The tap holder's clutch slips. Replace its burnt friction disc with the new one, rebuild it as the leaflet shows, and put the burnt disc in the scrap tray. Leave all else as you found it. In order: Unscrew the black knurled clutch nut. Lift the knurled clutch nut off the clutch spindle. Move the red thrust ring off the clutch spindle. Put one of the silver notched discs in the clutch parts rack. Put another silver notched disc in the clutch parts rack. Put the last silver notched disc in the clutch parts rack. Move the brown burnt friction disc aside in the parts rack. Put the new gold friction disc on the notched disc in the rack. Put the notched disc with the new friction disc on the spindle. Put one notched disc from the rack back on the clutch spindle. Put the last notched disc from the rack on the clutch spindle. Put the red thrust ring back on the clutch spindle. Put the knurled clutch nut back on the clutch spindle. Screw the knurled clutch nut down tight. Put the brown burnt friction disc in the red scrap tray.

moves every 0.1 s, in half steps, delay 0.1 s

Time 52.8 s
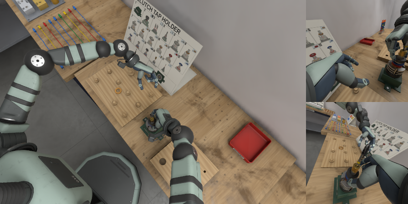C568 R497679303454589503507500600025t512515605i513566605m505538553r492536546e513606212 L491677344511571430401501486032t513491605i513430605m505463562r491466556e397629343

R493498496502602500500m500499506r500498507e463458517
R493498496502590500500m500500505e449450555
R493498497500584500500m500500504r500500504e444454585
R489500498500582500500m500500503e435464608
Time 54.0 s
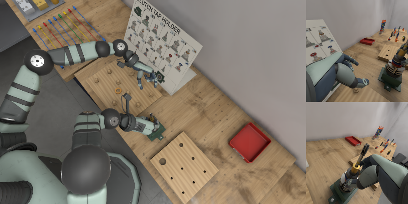C568 R496678303528588538582499442024t512514605i513564605m505536562r492534555e465593256 L491677344511571430401501486032t513491605i513430605m505463562r491466556e397630342

R497500497
R499500496500504500500
hold
hold
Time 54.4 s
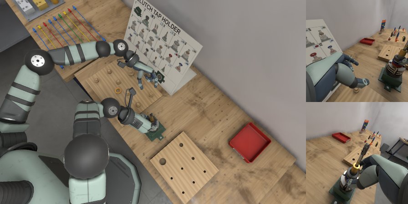C568 R495679303535588532568500427024t512514605i513564605m505536562r492534555e463597260 L491677344511571430401501486032t513491605i513430605m505463562r491466556e397630342

Rt500503500i500498500 L500500498
R502502500500498500500t500505500i500496500
R502502500500496500500t500505500i500496500
R501500498500492500500t500505500i500496500e495494497
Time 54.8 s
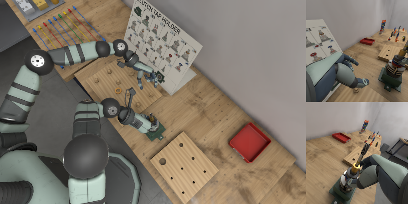C568 R495679303535588532568499427021t512516605i513563605m505536562r492534555e463597260 L491677344511571430401501486032t513491605i513430605m505463562r491466556e397630343

R501498496500480500500t500501500i500499500e490482486
R503498495500466500500t501508498i501492499m500500499r500500499
R505498495500442500500t501515496i502485497m500500497r500500497
R507498494500420500500t501520494i503480494e561468436
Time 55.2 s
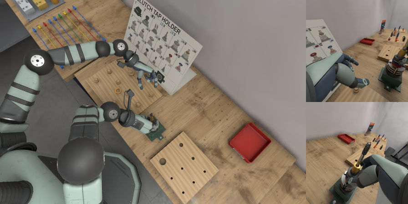C568 R496679303528588538581499442017t513519605i513562605m505536562r492534555e464592255 L491677344511571430401501486032t513491605i513430605m505463562r491466556e397630343

R507496494500400500500m500500497e591470415
R507494494500392500500t501520494i502480494m500500497r500500498e617482394
R507494496502400500500r500500498
R506492499502412500500m500500497r500500498
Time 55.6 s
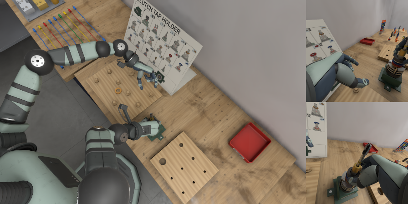C568 R496679303500589546600499501016t513520604i513561605m505536558r492534552e480588240 L491677344511571430401501486032t513491605i513430605m505463562r491466556e397630343

R506492499501418498500r500500498
R506492501501420498500
R508492500500420500500m500500498r500501498
R507492503500414500500e563568428
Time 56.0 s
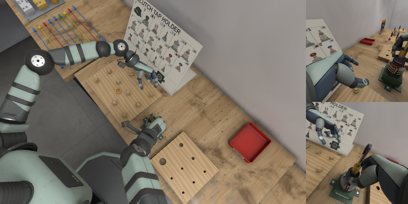C568 R496679303473589538581499559016t512520604i512560605m505536555r492534550e505597216 L491677344511571430401501486032t513491605i513430605m505463562r491466556e397630343

R505494505500402500500e544558467
R506494509500390498500m500501499r500501498
R504494509500384500500
R502496508500384500500
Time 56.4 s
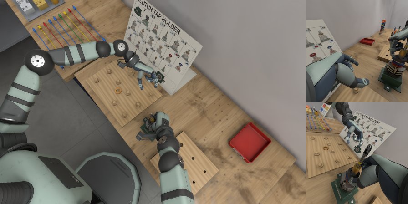C568 R497680303455589506514500599016t512520604i512560605m505537554r492535547e516610211 L491677344511571430401501486032t513491605i513430605m505463562r491466556e397630343

R500496508498388500500
R497496507498402500500
R497496503498424500500
R496498501498448500500
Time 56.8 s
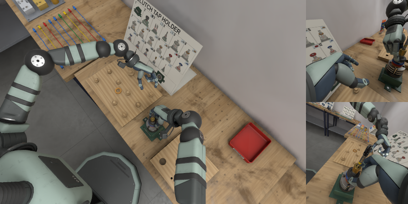C568 R497679303461589476448500586016t512520604i512560605m505537553r492536547e515612227 L491677344511571430401501486032t513491605i513430605m505463562r491466556e397630343

R498498499498474499500
R498496499
hold
R500498498500500500500
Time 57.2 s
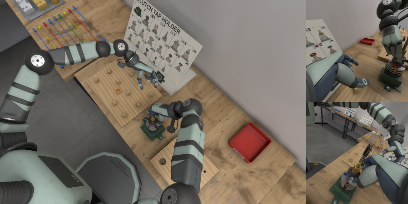C568 R497679303468589467430501571016t512520604i512561605m505537553r492536547e512613236 L491677344511571430401501486032t513491605i513430605m505463562r491466556e397629343

Rt501513497i502487497
R500498498500502500500t500503500i500497500
R500498498500508500500t500499500i500501500
R500496498500518500500
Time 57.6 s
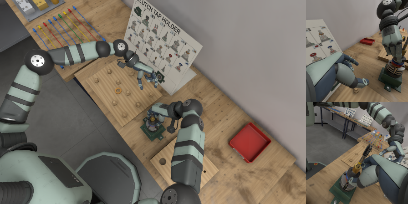C568 R497679303467589468431501573018t512519605i512562605m505537553r492536547e513613235 L491677344511571430401501486032t513491605i513430605m505463562r491466556e397630343

R501498496500532500500t500499500
R503496493500560500500i500501500
R500496492500586500500t500497500i500503500
R500496490502604500500i500503500e514494394
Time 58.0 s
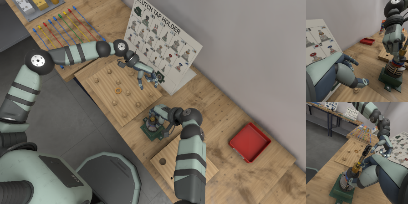C568 R497679303458589480458501591020t512518605i512563605m505537553r492536547e515612227 L491677344511571430401501486032t513491605i513430605m505463562r491466556e397630343

R497496488502614500500e506494402
R496496491502616500500t501498500m500499503r500499503
R494498493502612500500i501499500m500499506r500498505
R493498496502602500500m500499506r500498506e474462519
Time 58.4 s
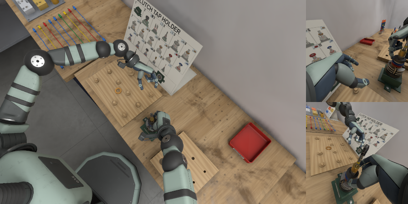C568 R497679302457589517538500592024t512515605i512566605m505537555r492535548e515609207 L491677344511571430401501486032t513491605i513430605m505463562r491466556e397630343

R491498498502588500500m500500505r500499505
R491500498500582500500m500500504r500500504
R491500498500578500500
R490500500500578500500e389440623
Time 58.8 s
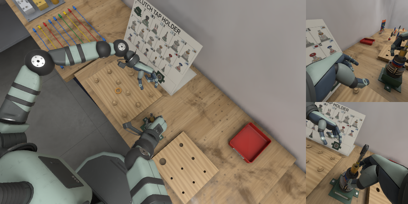C568 R496679302476588540586500551024t512514605i513565605m505536561r492534554e506598216 L491677344511571430401501486032t513491605i513430605m505463562r491466556e397630343

R490502500500586500500e385466630
R490504500500600500500e379492633
R490504500500612500500e369510625
R488504503500610500500e381524604
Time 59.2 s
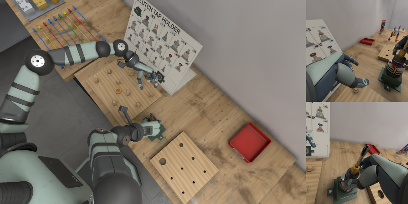C568 R496678303512588546597499476024t512514605i513565605m505536562r492534555e475589247 L491677344511571430401501486032t513491605i513430605m505463562r491466556e397630343

R490504502500596500500
R492502502500574500500e462544564
R496502499500548502500e494540545
R499502496500522502500
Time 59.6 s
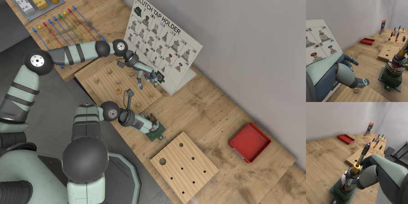C568 R495679303534588534572499431024t512514605i513565605m505536562r492534555e464595259 L491677344511571430401501486032t513491605i513430605m505463562r491466556e397630343

R501500496500506500500
hold
hold
Rt500503500i500498500
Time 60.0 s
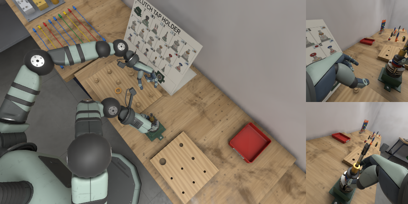C568 R495679303536588532568499426024t512514605i513565605m505536562r492534555e464598261 L491677344511571430401501486032t513491605i513430605m505463562r491466556e397630343

R502500500500498500500t500505500i500496500
R502498500500496500500t500505500i500496500
R501498498500492500500t500505500i500496500e497492495
R501498496500480500500t500503500i500498500e494482483
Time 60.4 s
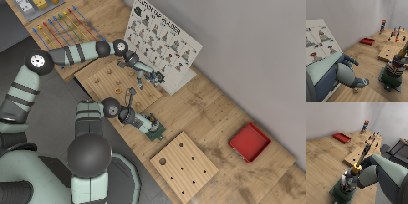C568 R496679303535588532569499428019t512518605i513562605m505536562r492534555e464598261 L491677344511571430401501486032t513491605i513430605m505463562r491466556e397630343

R501498494500466500500t501510498i501490498m500500498r500500499
R504498493500442500500t501517495i502483496m500500497r500500497
R507498494500418500500t501519494i503480495
R507496494500400500500t501520494i503479494m500500497e591470415
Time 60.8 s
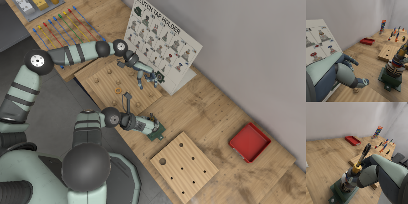C568 R496679303523588541589499454016t513520604i512561605m505536560r492534553e466592255 L491677344511571430401501486032t513491605i513430605m505463562r491466556e397630343

R507494494500392500500m500500497r500500498
R507494496502400500500r500500498
R506492499502412500500m500500497r500500498
R506492499500418500500
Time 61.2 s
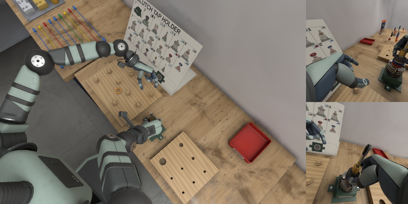C568 R496679303489589545597499526016t513520604i512560605m505536557r492534551e488589234 L491677344511571430401501486032t513491605i513430605m505463562r491466556e397630343

R506492499500420500500m500500497r500500498
R508492500502420500500
R507492503500416498500
R508494506500402498500m500501499r500501499
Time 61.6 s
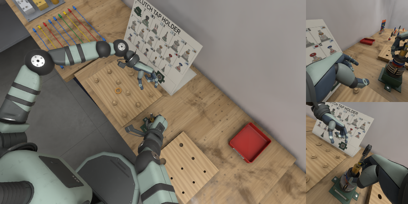C568 R496679302466589531566500575016t512520604i512560605m505536554r492534549e510602211 L491677344511571430401501486032t513491605i513430605m505463562r491466556e397630343

R506494509500388500500
R504494507500382500500
R502496508500382500500m500501499r500501499
R500496508498390500500
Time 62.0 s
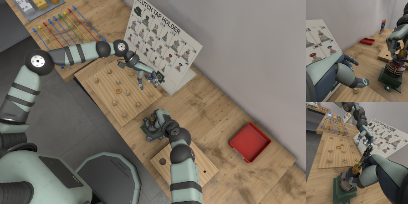C568 R497679303455589496492500600017t512520604i512560605m505537553r492535548e517612210 L491677344511571430401501486032t513491605i513430605m505463562r491466556e397630343

R497496507498402500500
R497498503498424500500
R498498500498448500500
R498498499498476500500
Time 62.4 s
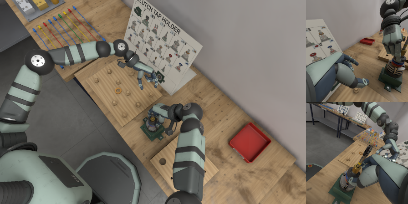C568 R497679303466589470435500576017t513520604i512560605m505538552r492536547e514613231 L491677344511571430401501486032t513491605i513430605m505463562r491466556e397630343

hold
hold
Rt501513497i502487497
R500498498500504500500t500503500i500497500
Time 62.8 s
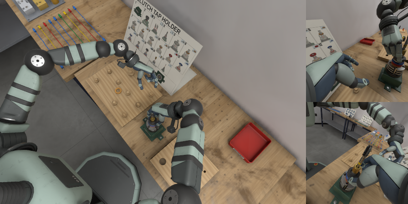C568 R497679303467589467430500571017t512520604i512560605m505538552r492536547e513614235 L491677344511571430401501486032t513491605i513430605m505463562r491466556e397630343

R500498498500516500500t500499500i500501500
R499496496500530500500
R501496494500554500500t501499500i500501500
R502496491502580500500
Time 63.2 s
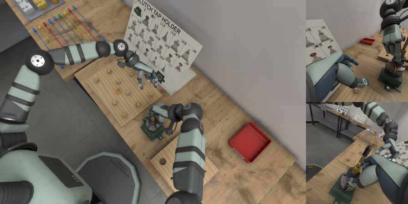C568 R497679303462589473442500582020t512518605i512562605m505538552r492536547e514613231 L491677344511571430401501486032t513491605i513430605m505463562r491466556e397630343

R502496489502602500500t501497500i500503500
R499496488500614500500t500497500
R498496490500618500500
R494496493502614500500e482472469
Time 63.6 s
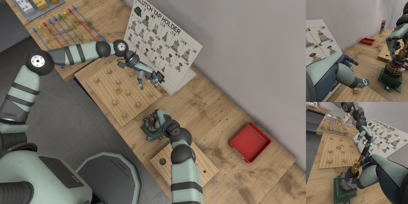C568 R497679302454588506514501599024t513515605i512565605m505538552r492536547e517611210 L491677344511571430401501486032t513491605i513430605m505463562r491466556e397630343

R493498496502604500500e480468509
R493498497501588498500t500499500i500499500m500499504r500499504e468456549
R491498498501582498500m500498506r500498505
R489500498502580500500m500499507r500498505
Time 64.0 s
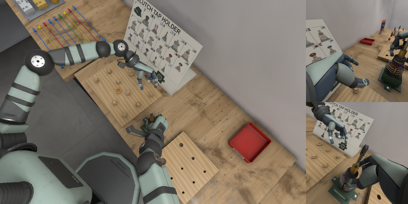C568 R497678302470589535576500565024t513514605i512565605m505537554r492535549e512604209 L491677344511571430401501486032t513491605i513430605m505463562r491466556e397630343

R488500501500578500500m500500505r500499504
R490502500500582500500m500500504r500500503
R490502502500594500500m500500503
R490504502500606500500
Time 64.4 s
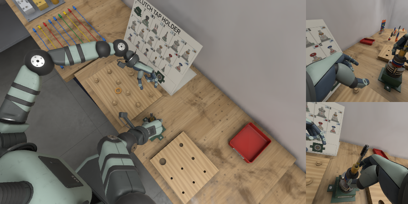C568 R496678302496588547599499511024t512514605i512565605m505536561r492534554e490590233 L491677344511571430401501486032t513491605i513430605m505463562r491466556e397630343

R490504502500608500500r500500501
R490504502500602502500e432544594
R492504502500580502500e459546571
R496502499500556500500
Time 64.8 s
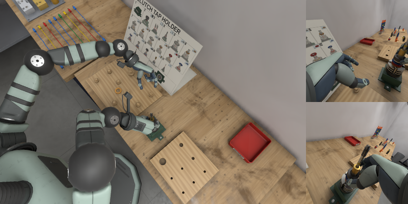C568 R496678303529588538580499441024t512514605i512565605m505536562r492534555e468593255 L491677344511571430401501486032t513491605i513430605m505463562r491466556e397630343

R497500497500530500500
hold
hold
hold
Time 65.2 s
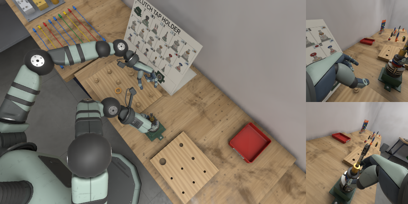C568 R496678303535588532568499426024t512514605i512565605m505536562r492534555e464598261 L491677344511571430401501486032t513491605i513430605m505463562r491466556e397630343

hold
hold
Rt500504500i500496500
R501500498500498500500t500505500i500495500e492498500
R501500498500496500500t500505500i500495500
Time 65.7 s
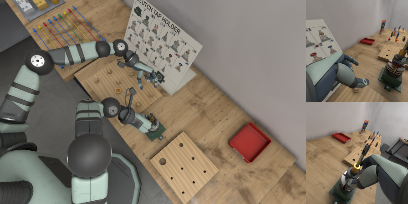C568 R496679303535588532568499427022t513515605i512563605m505536562r492534555e464598261 L491677344511571430401501486032t513491605i513430605m505463562r491466556e397630343

R500498498500492500500t500505500i501500500
R501498498500482500500t500504499i501495499
R503498495500466500500t501511497i502487497m500500498r500500498
R504498493500442500500t501518495i502479495m500500497
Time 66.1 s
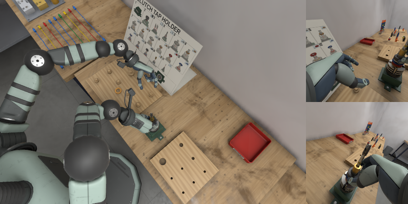C568 R496679303532588535575499434018t513518605i513562605m505536562r492534555e464596259 L491677344511571430401501486032t513491605i513430605m505463562r491466556e397630343

R504496493500418500500t501516496i502482496r500500497
R504494493500400500500t500510498i501490498m500500497
R507494494500390500500t500512497i502488497m500500497r500500498
R507494494502398500500t500514496i502486496r500500498e635508382
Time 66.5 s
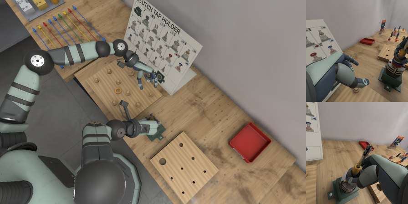C568 R496679303505589546600499490017t513519604i512560605m505536558r492534552e474589246 L491677344511571430401501486032t513491605i513430605m505463562r491466556e397630343

R507492496502412500500t500516496i502484496m500500497r500500498
R508492498500418500500t501518495i503482495r500500498
R506492499500420498500t501519495i503481495m500500498r500500498
R506492501501420498500m500500498r500501498
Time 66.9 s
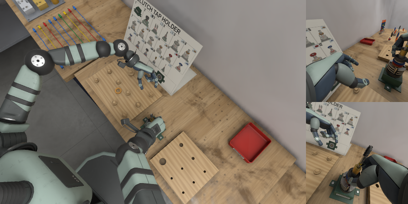C568 R496679303473589537581500559017t513519604i513560605m505536555r492534550e506598216 L491677344511571430401501486032t513491605i513430605m505463562r491466556e397630343

R507492503500414500500m500501498
R507494504500402500500
R508494506500388500500m500501499r500501499
R506494507500384500500
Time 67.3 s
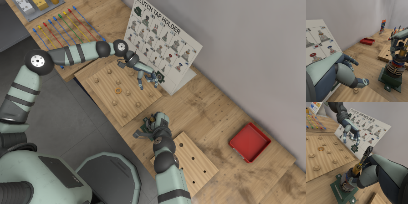C568 R496679303457589515534500594017t513519604i514560605m505537553r492535548e515609206 L491677344511571430401501486032t513491605i513430605m505463562r491466556e397630343

R504496507500384500500
R502496508500390500500
R499496506500402500500
R499498502500424500500
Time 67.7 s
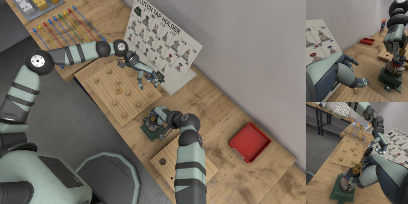C568 R497679303461589476449500586017t513519604i514560605m505538553r492535548e515613227 L491677344511571430401501486032t513491605i513430605m505463562r491466556e397630343

R498498500498448500500
R500498500498474500500
Ri501482495r500501499
Rt501518495i501483495
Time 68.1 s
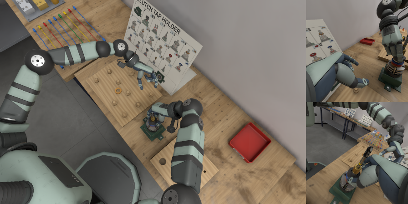C568 R497679303467589467430500571017t513519604i514560605m505538553r492535548e513614235 L491677344511571430401501486032t513491605i513430605m505463562r491466556e397630343

Rt502519494i502481494
Rt501513497i501487497
Rt500503500i500497500
R500496498500508498500t500499500i500501500
R500496498500518498500
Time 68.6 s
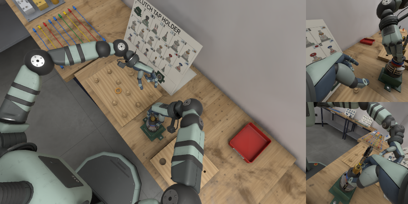C568 R497679303467589468430500571019t513518605i513561606m505538553r492536547e513614235 L491677344511571430401501486032t513491605i513430605m505463562r491466556e397630343

R501498496500534500500t500499500
R503498493500560500500i500501500
R502496491500586500500t500497500i500503500
R500494490502606500500i500504500
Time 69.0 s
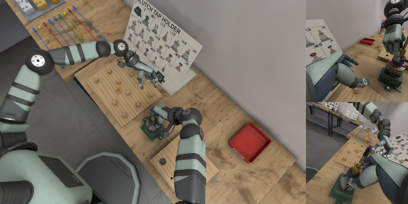C568 R497679303459589480458501591021t513517605i513562606m505538553r492536547e515612226 L491677344511571430401501486032t513491605i513430605m505463562r491466556e397630343

R498496490502614500500i500502500
R498498490502618500500m500499504r500498503
R494498493502614500500m500500505r500499504e482472475
R493498496502600500500m500500505r500499504e479468517
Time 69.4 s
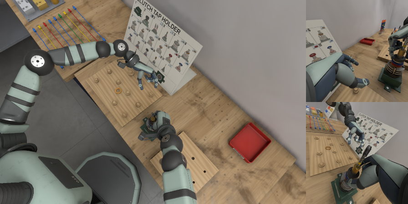C568 R497679302457589518539500592024t513514605i513565606m505537555r492535548e516610207 L491677344511571430401501486032t513491605i513430605m505463562r491466556e397630343

R493498497502586500500m500500505r500499505
R491498498502580500500
R489500498500580500500m500499503r500499504
R490500500500578500500m500500502e393438624
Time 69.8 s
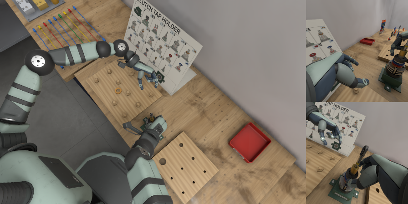C568 R497678302477589540586499551024t513514605i513565606m505537560r492534554e507599215 L491677344511571430401501486032t513491605i513430605m505463562r491466556e397630343

R490502500500584500500e382460626
R490504500500598502500e370482629
R490504502500608500500e366502622
R490502502500608500500e392526608
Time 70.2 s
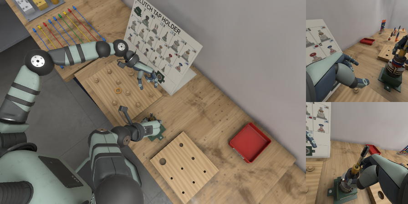C568 R496678303506588547599499488024t513514605i513565606m505537562r492534555e483589240 L491677344511571430401501486032t513491605i513430605m505463562r491466556e397630343

R490502502500600500500e433546592
R494504501500578502500
R496504499500552502500
R497500497500524500500
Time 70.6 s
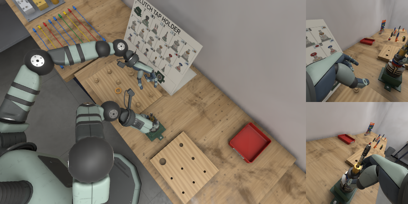C568 R496678303533588534572500431024t513514605i513565606m505537562r492534555e466596258 L491677344511571430401501486032t513491605i513430605m505463562r491466556e397630343

hold
hold
R501500498500500500500
hold
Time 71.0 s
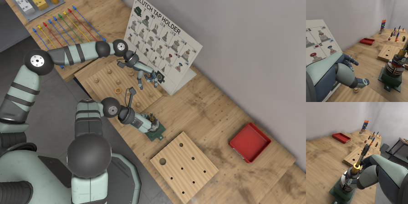C568 R495678303535588532568499427024t513514605i513565606m505537562r492534555e464598261 L491677344511571430401501486032t513491605i513430605m505463562r491466556e397630343

hold
hold
Rt500501500i500499500
R501498496500498500500t500504500i500495500e493496497
R501498496500496500500t500505500
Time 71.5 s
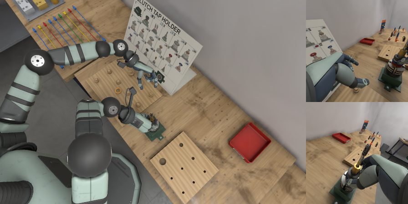C568 R496678303535588532568499427024t513514605i513565606m505537562r492534555e464598261 L491677344511571430401501486032t513491605i513430605m505463562r491466556e397630343

R499498496500492500500t500505500i500494500
R499498496500482500500t500501500i500498500
R501498496500466500500t500507498i501491498m500500499r500500499
R505498495500442500500t501515496i502483495m500500497r500500498
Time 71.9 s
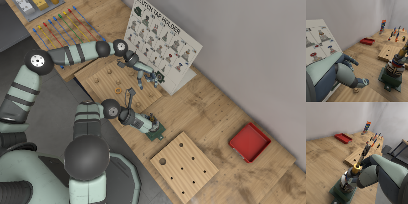C568 R496678303533588534573499432020t513517605i513562606m505537562r492534555e464596259 L491677344511571430401501486032t513491605i513430605m505463562r491466556e397630343

R505498495500418500500t501520495i502479494r500500497
R507496494500400500500t501516496i502484495m500500497
R507494494500392500500t499509498i501490498m500500497r500500498
R507494494502400500500t500511497i502488497r500500498
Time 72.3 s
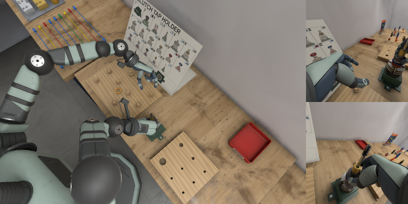C568 R496679303510589545598499480017t514519604i512560605m505537559r492534553e474589246 L491677344511571430401501486032t513491605i513430605m505463562r491466556e397630343

R505492497502412500500t500513497i502486497m500500497r500500498e634536380
R506492499500418500500t500516496i503484496r500500498
R506492501500420500500t500517496i503481495m500500498r500500498
R506492501502420500500t500518495m500500498r500500498
